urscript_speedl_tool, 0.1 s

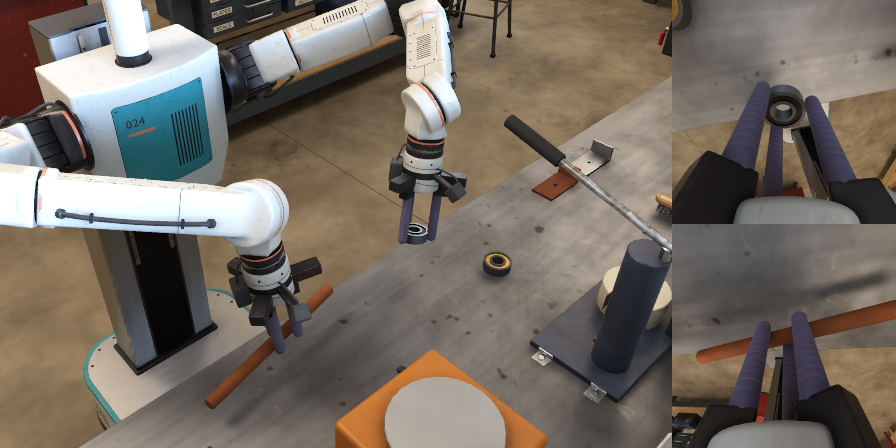R -90 803 718, 12 99 -2, -14 0 -99, 31. L 135 794 960, -7 98 -19, -67 -19 -72, 49. Camera 865, -1 63 78, 100 1 0

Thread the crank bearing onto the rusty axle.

speedl(in_tool([0.174, -0.071, -0.102, 0.01, 0.47, -0.36]), a=5) # right
rq_move(255) # right
speedl(in_tool([0.034, 0.037, -0.074, -0.62, 0.22, -0.12]), a=5) # left
rq_move(169) # left
